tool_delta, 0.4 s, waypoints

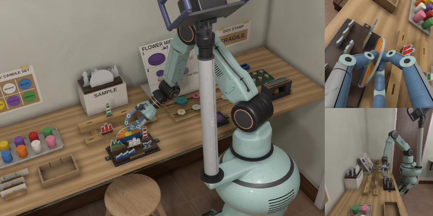R -201 1153 1309, -74 56 -36, -44 0 90, 0, tips 0 -8 146, 5 5 145, -5 5 144. Base. Camera 1250, -3 62 78, 100 4 0

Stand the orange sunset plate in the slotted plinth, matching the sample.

R494500504500500500537t500529478i469479468m530481471
